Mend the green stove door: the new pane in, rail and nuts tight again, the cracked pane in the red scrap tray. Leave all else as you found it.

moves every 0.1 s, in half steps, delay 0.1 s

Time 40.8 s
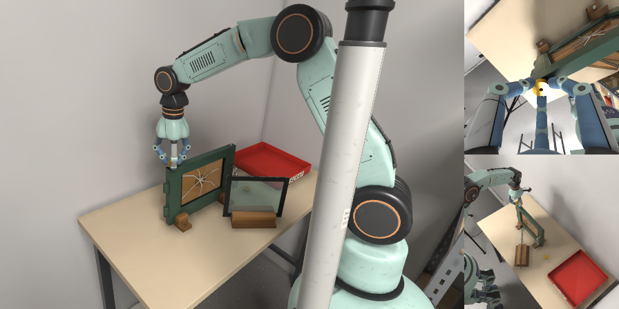C528 R467610438500600500597500475023t500480646i517510646m484510645e536511401

R500498500498406501500
R499498498498386501500t500510496i487491493m513492493
R499500498500382500500t500512495i485490492m515491492
R499498498500382500500t500513494i483489490m517490490
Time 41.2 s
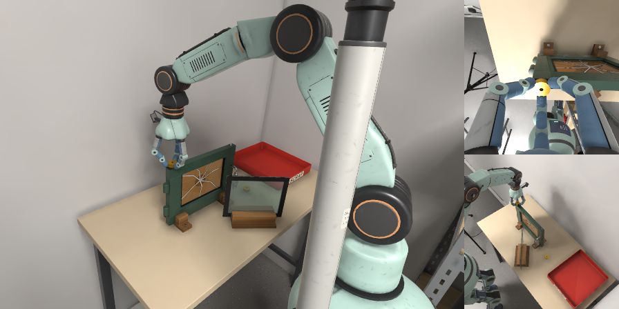C528 R467610438500600500590500543023t500480646i517511646m483510646e536511401

R500498500500382500500
R500500500498382501500
R499498498498382501500
R499498498500382500500
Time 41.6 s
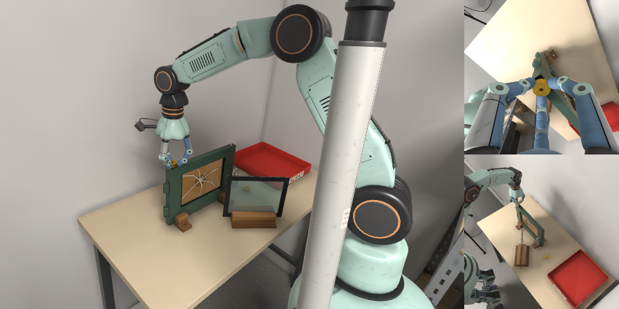C528 R467610438500600500522500598023t500480646i517511645m484510645e536511401

R499498498500384500500
R500498500498382501500
R502498499498382501500
R502498499500382500500
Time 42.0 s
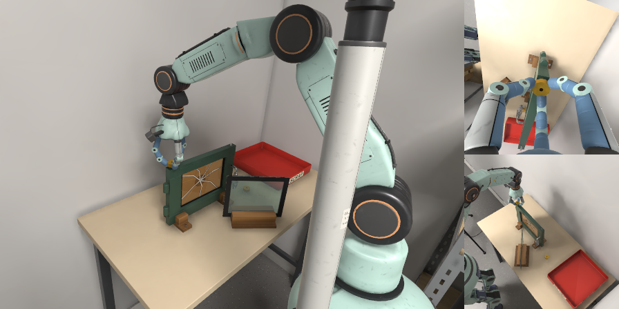C528 R467610438500600500438500578023t500480646i517511645m483510645e536511401

R500498500500382500500
R500498500500382500500
R502498499498382501500
R502498499498382501500
